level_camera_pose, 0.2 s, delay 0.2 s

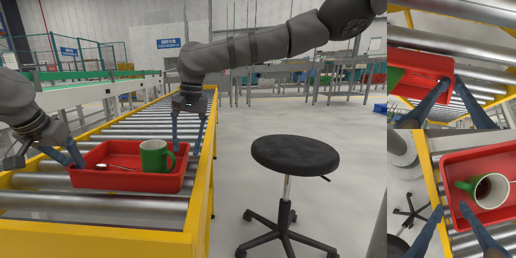R -33 224 527, -14 99 2, -98 -14 13, 44. L -340 239 472, 7 87 49, -99 0 13, 3. Camera 304, -2 30 95, 100 5 0
R492556382486599502402486513044 L415560368507587549401500513003

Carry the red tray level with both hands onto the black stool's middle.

R492556382486599502402486513046 L415563368507587549401500513000
